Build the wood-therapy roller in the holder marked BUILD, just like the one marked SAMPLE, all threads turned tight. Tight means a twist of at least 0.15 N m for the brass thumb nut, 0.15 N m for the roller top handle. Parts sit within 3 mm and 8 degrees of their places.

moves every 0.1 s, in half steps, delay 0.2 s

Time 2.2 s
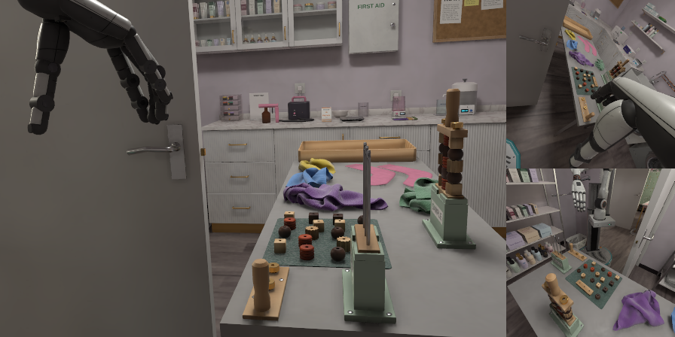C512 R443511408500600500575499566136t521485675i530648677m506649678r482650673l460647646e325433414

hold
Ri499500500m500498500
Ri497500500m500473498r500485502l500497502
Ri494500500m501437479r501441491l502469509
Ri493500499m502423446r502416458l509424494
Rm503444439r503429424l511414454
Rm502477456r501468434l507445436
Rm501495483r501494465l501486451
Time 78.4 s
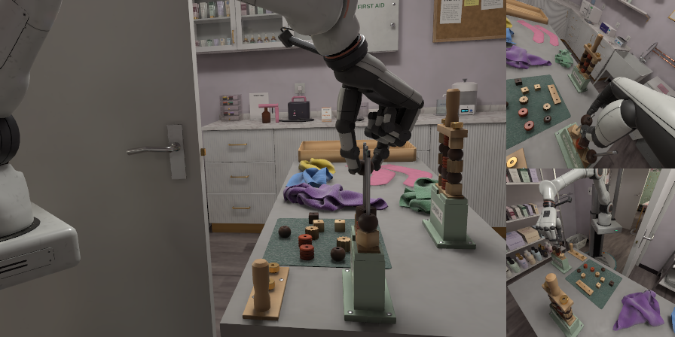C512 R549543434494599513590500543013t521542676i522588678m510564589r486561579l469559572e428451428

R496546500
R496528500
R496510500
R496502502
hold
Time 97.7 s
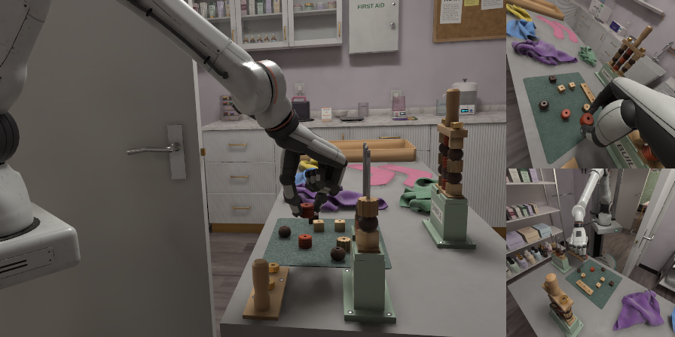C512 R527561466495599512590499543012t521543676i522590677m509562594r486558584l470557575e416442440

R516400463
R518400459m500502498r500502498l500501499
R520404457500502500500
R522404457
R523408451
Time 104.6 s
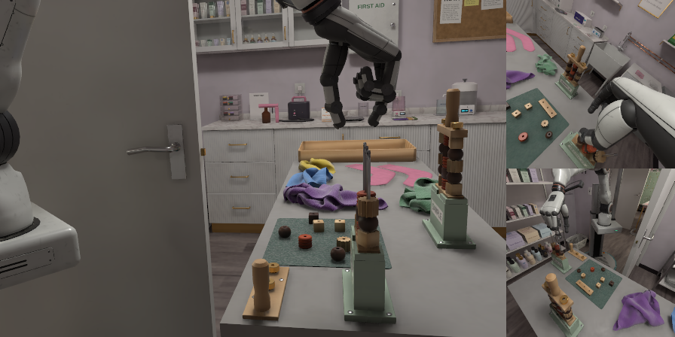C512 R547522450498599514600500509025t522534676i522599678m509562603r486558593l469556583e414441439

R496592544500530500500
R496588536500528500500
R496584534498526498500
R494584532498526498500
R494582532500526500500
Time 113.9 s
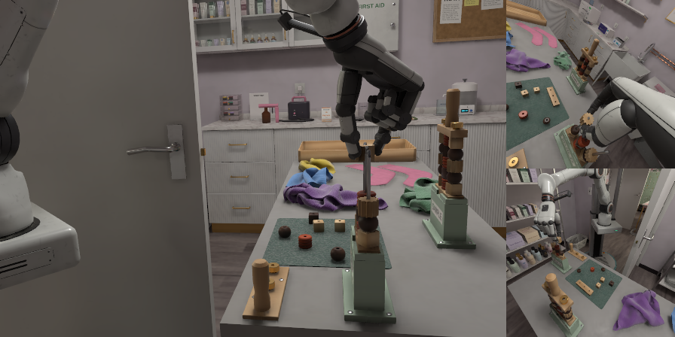C512 R549535434494599513591500542013t521542676i522590677m509564589r485561580l469559572e426450429

R496550500
R496534500
R496520500
R498508500
hold
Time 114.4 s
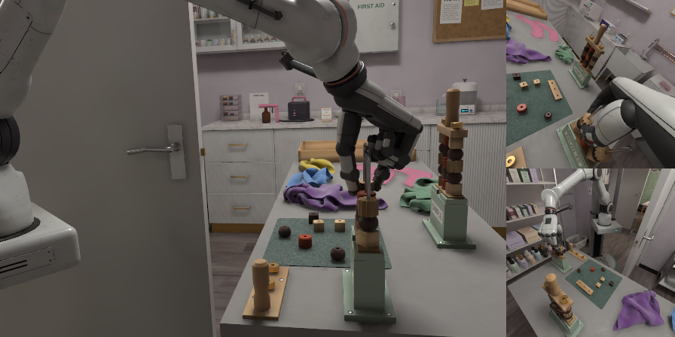C512 R549548434494599513591500542013t521542676i522590677m509564589r485561580l469559572e429452428

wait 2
R496500500t501507498i501494498
R496502502t501500500i500499500
Rt500499500i500501500
R498494500t500498500i500501500
R498466500t500498500i500502500
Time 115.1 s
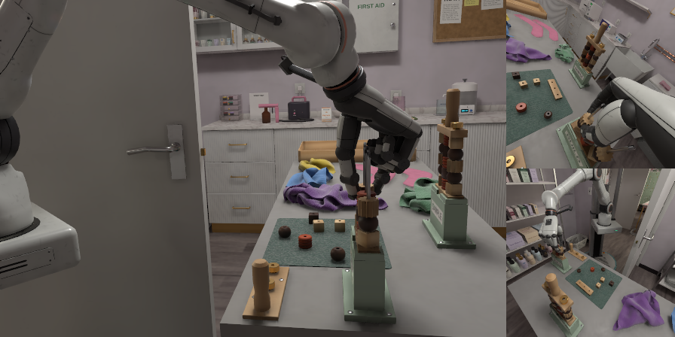C512 R549549434494599513591500541015t522541677i522591678m509564589r485561580l469559572e429452428

R498434500t500497500i500502500
R498408500t500494500i500506500m500499506r500499502l501498504
R496402502t500495500i500504500m500499508r500497509l500498505
R493408514500498500500i499503500m499501510r500499507l501498509
R484422531500496500500i499501500m499500509r500499504l501498506
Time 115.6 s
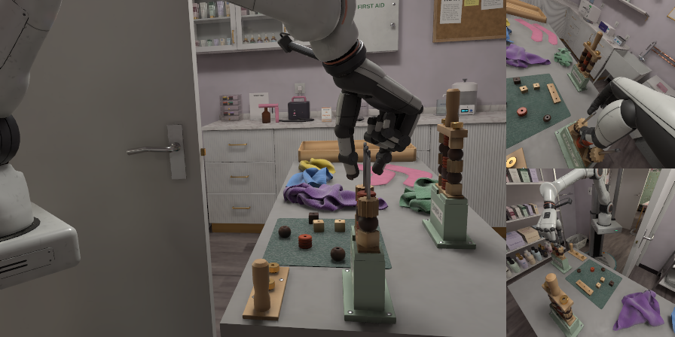C512 R549535434495599513591500541022t521536677i522596678m509563592r485560581l469558574e425449429

R469454560500496502500m500499507r500500503l500500504
R456488583500496502500m500498505r500500503l500500503
R451518591500494500500m500500503r500500503
R453534587500494500500m500500502r500500503l501500502
R458552576500496500500
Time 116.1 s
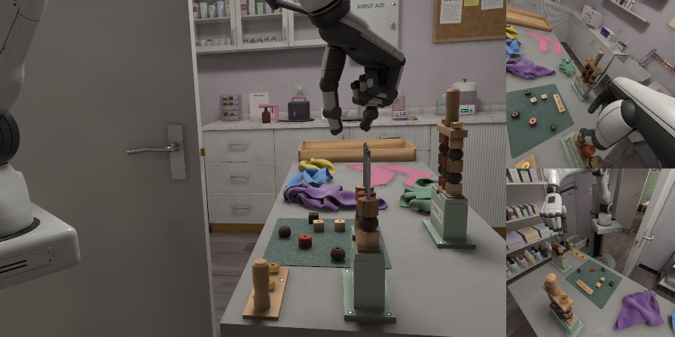C512 R542522449494599513590500544024t521534677i521599678m509561603r486559590l469556582e416443435

R464568570500496500500r500499502l501499501
R465574564500494500500
R465574562502494500500r500499502
R465574560502496500500
R465576562500496500500
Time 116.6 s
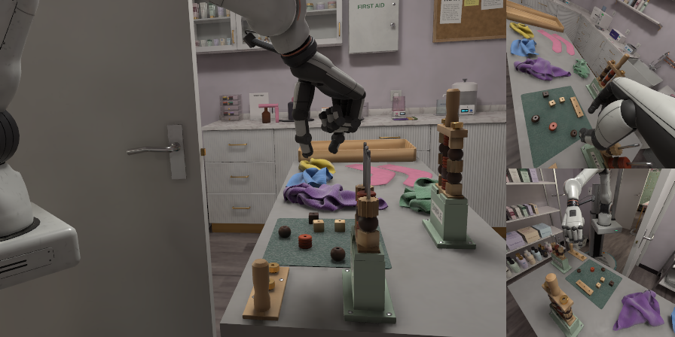C512 R531541470493599512587500549025t521534677i521599678m509561605r486557593l470555584e413441441

R465576562500496500500
R465574562502496500500
R465574560502496500500
R467572560500496498500
R467572560500494498500
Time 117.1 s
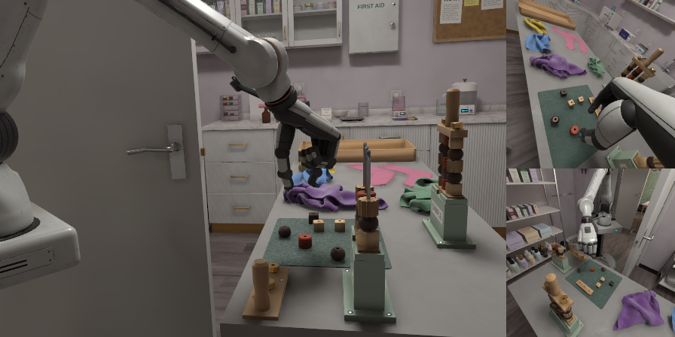C512 R523563488492599512585501553025t521534677i521599678m509561605r486557594l470555585e417443446

R471566554
R476560539502498500500
R485548523502498500500
R493532510
R498518502
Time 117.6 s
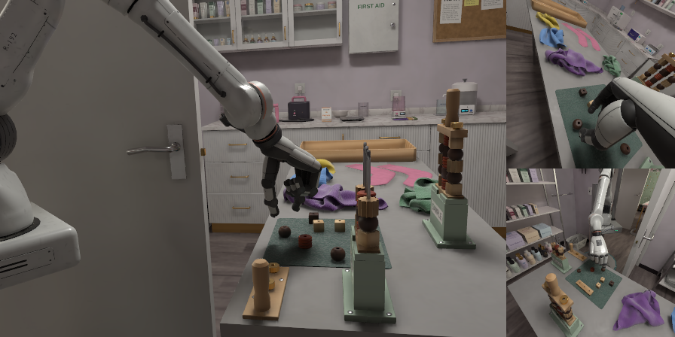C512 R517580500492599511583501555025t521534677i521599678m509561605r486557594l470555585e423448452

R500508498
R500504498
R498502500
R498500500
hold
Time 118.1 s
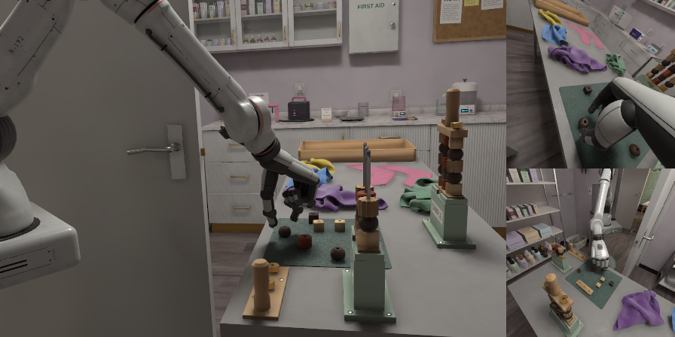C512 R517584501492599511583500556025t521534677i521599678m509561605r486557594l470555585e425449453

hold
hold
hold
R500498498
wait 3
R500512498
R500526498
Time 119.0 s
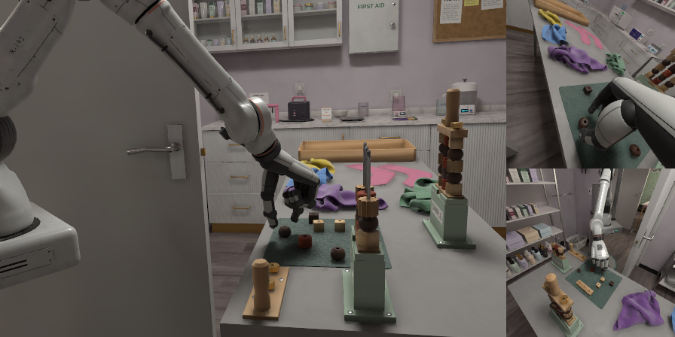C512 R517584501492599511583500556025t521534677i521599678m509561605r486557594l470555585e425449453

R500530498500498500500
R498526498
R498514498500500498500
hold
hold
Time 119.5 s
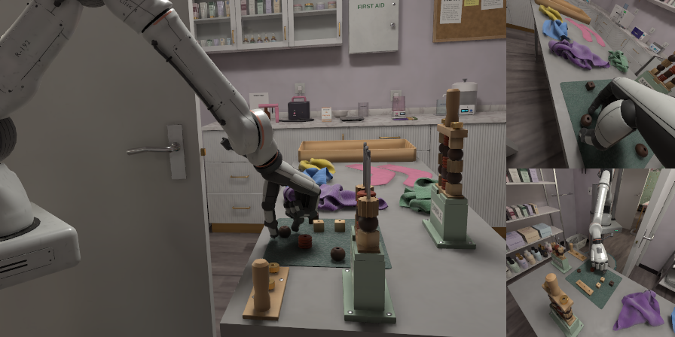C512 R517591501492599511583500556025t521534677i521599678m509561605r486557594l470555585e429453454

Rt500503500i500498500
Rt500508500i500493500
Rt500511500i500489500
Rt500501500i500499500
Rt501506499i501494499m500501498r500500498l500501498
Rt501511497i502490497m500500495r500500496l501501496
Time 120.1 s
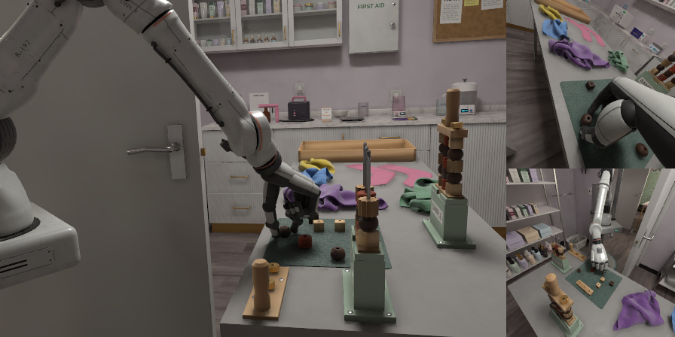C512 R517591501492599511583500556013t521542677i521592678m509561605r486557594l470555585e429452454

R498492500t501513497i501488497r500500496
R498466500i501489497m500500495r500500496l501501496
R502436494t501511497i501489497m500500496r500500496l501501496
R508420469500502500500t501509498i501492498m500500496r500501496
R517420445500504500500t500505499i500495499m500500496r500501496l500501497
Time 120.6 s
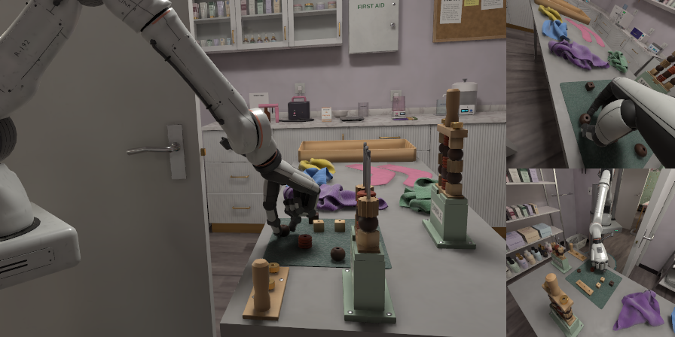C512 R517586501493599511583500556000t522551674i523583675m509562599r486557589l470557580e426449453

R520424435500504502500t498491503i498509503m499500509r500500507l500498507
R514452457500502502500t499492503i499508503m499500510
Rt499491503i499508503m500498506r500498505l501497505
Rm500501503r500500502l500500502
R498500500
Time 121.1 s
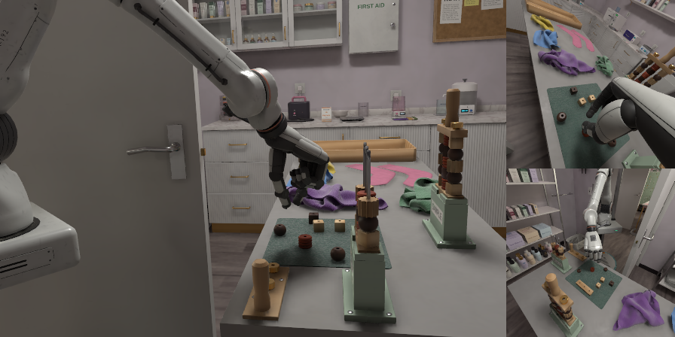C512 R521569489493599512584500554004t521548676i522587677m509561604r486557593l470555584e419444447

hold
R494502506t500496500i499503500
R485514527t500491500i499508500
R477526547500498500500t500489500i499510500
R469534560
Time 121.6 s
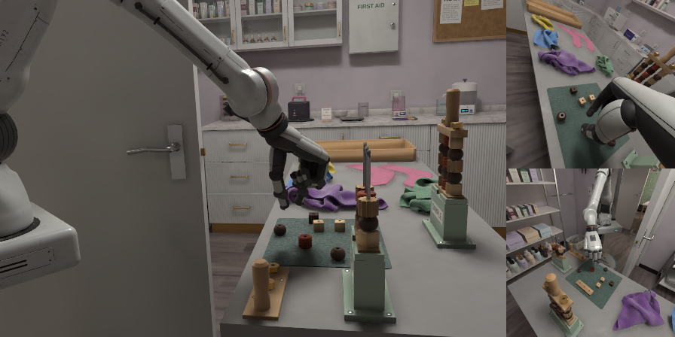C512 R520570491492599512584500554010t521544677i522589678m509562606r486557594l470555585e419445448

R469536558500498498500
R478538539i500502500
R487536521500498500500
R494524506
R498512502
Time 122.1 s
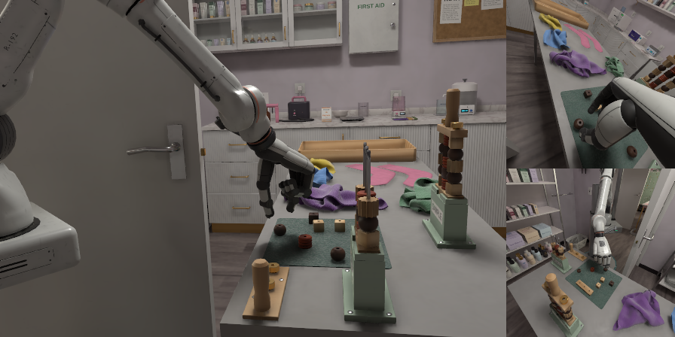C512 R514581504492599511583500555024t521535677i522598678m509562606r486557594l470555585e422447454

R500504500
R498502498
R498502498
hold
hold
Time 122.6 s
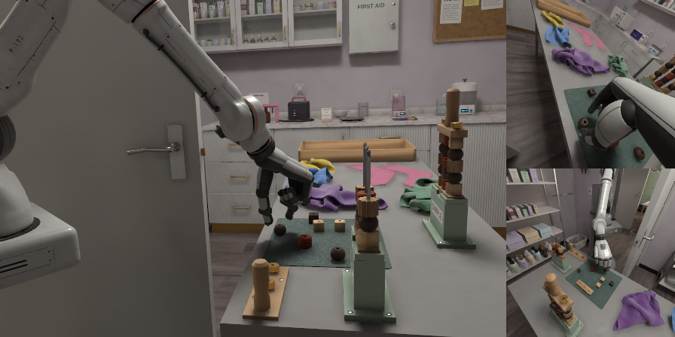C512 R514584505492599511583500556025t521535677i522598678m509562606r486557594l470555585e424448454

R498512498
R500528498
R500534498
R500526500
R498514500
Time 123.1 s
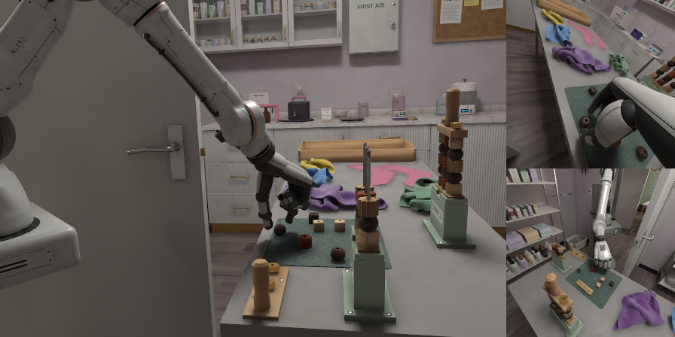C512 R514588505492599511583501556025t521535677i522599678m509562606r486557594l470555585e427451455

hold
hold
Rt500504500i499497500
Rt500509500i500491500
Rt500502500i500498500
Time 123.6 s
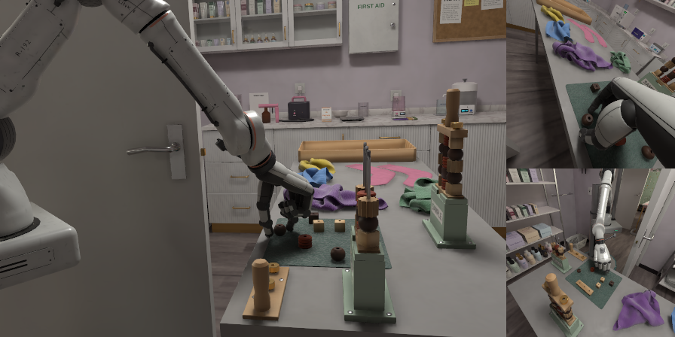C512 R514591505492599511583500556022t521536677i521597678m509562606r486557594l470555585e428452456

Rt501507498i501493498m500500498r500500498l501501498
Rt500503500i500495500m500500499r499500500l501500500
Ri500496500m500499500r500500501
Rt500501500i500499500r500500501
Rt501506498i501494498m500500497r500501497l500501497
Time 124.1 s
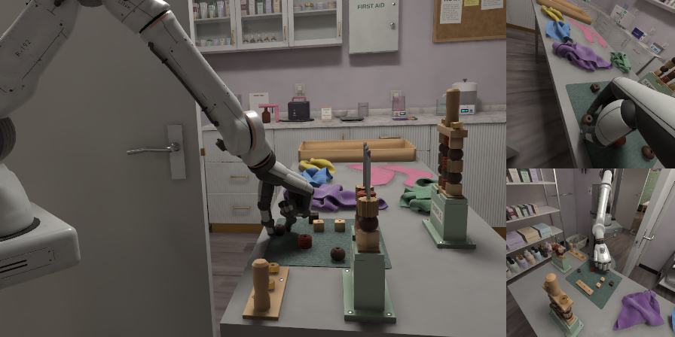C512 R514591505492599511583500556014t521542677i522591678m509562605r486557594l470555584e428452456

Rt501512496i501489496m500499495r500500496l501500496
Ri501489496r500500496l501501496
R498492498t501514496i502487496m500500495r500500496l501501496
R498464498i502487497m500500495r500500496
R502434492r500501496l500501497
R510420467502502500500t500513497m500500496r500501496l500501497
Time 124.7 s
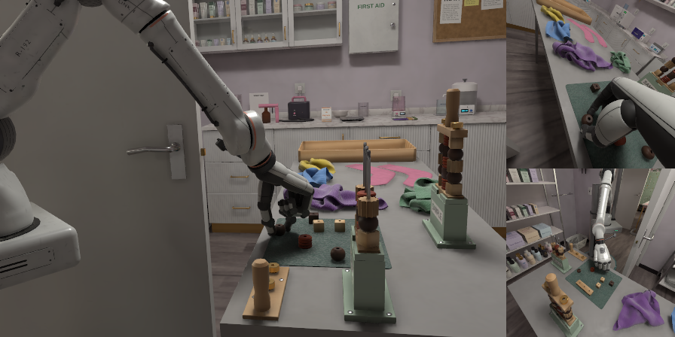C512 R514590505492599511583500556011t522543676i522590677m509561599r486557588l470557579e426450455

R519420443500504500500m500500496r500501496l500501497
R524422429500504500500
R526422426500504502500t501513497m500501496r499501496l500501497
R524422427500504502500
R526420424
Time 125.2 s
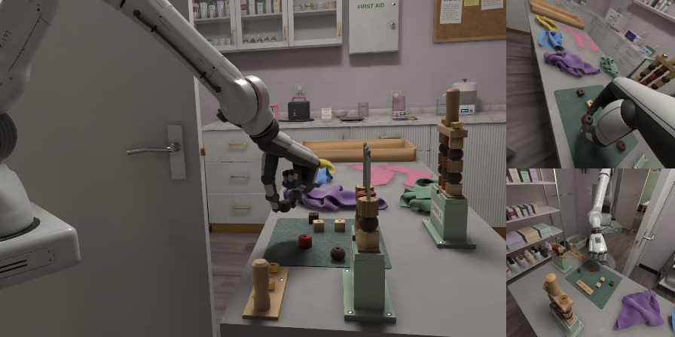C512 R518569492493599512584499553011t521543676i522590678m509561593r486558583l470558575e416443447

R526420424498504502500m500502498r500502499l500501499
R526422426498504502500
R526422426500504500500
R524422425500504500500
R524422427498504500500
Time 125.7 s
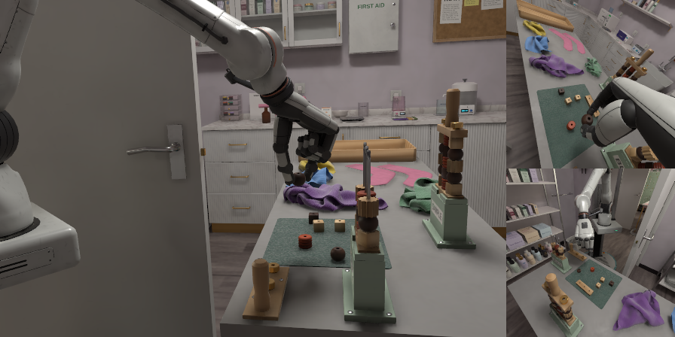C512 R525548473493599513586499550012t521544676i522590678m509564589r486560580l469560572e410439440

R526420426498504500500
R526422428500504502500
R526424426500504502500
R528432420
R529444414498504500500
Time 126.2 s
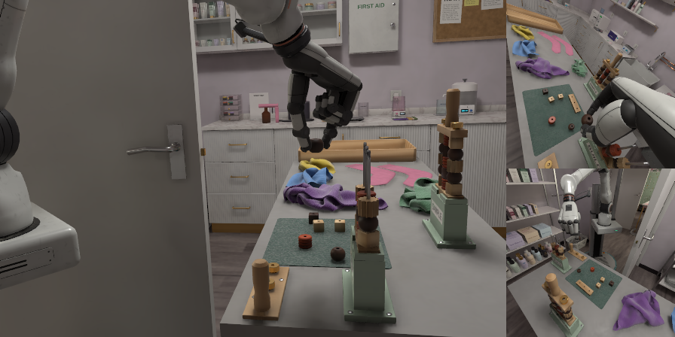C512 R532527452494599513588499547012t521544676i522590678m509564589r486560580l469560572e410439435

R531460408
R533476404500504500500
R533488402500504500500
R531498410500504500500
R522514433
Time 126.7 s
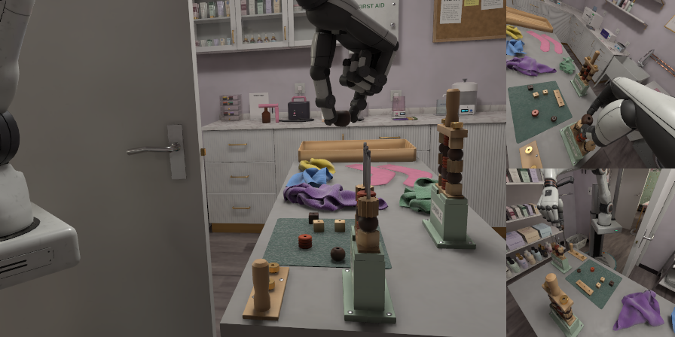C512 R540515427494599513590500544012t521544676i522590678m509564589r486560580l469560572e418445427

R512526459500502500500
R503524484
R500516498
R498510500
R498506500
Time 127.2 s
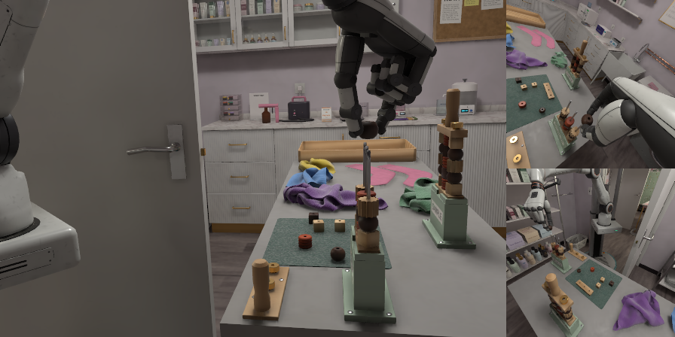C512 R544520414494599514591500542012t521544676i522590678m509564589r486560580l469560572e424449422

hold
R496500502
hold
hold
hold
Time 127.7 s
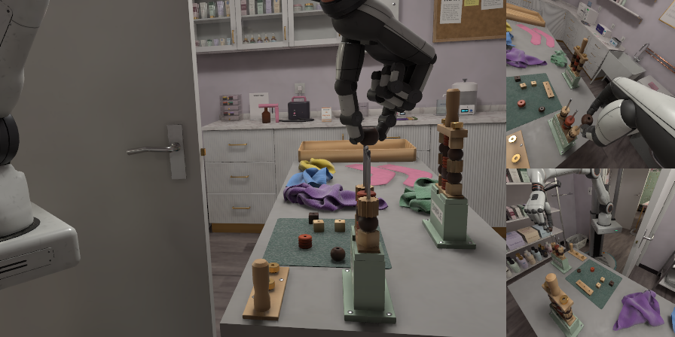C512 R544522414494599513591500542012t521544676i522590678m509564589r486560580l469560572e424449422

hold
hold
R498498502
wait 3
R498500500
R500504500
R500506500
R500506500
R498506500
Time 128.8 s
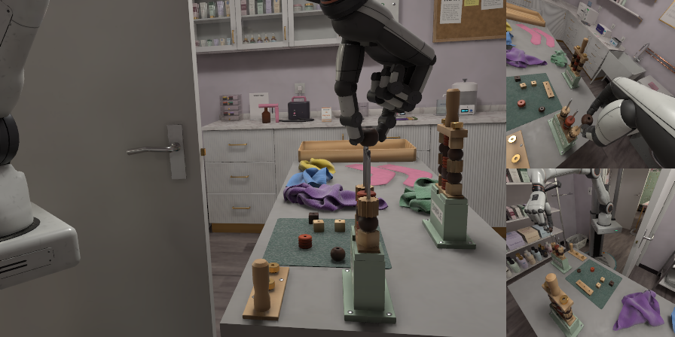C512 R545523414494599513591500542012t521544676i522590678m509564589r486560580l469560572e424449422

R496508500
R496508500
R498506500
R498504500
hold
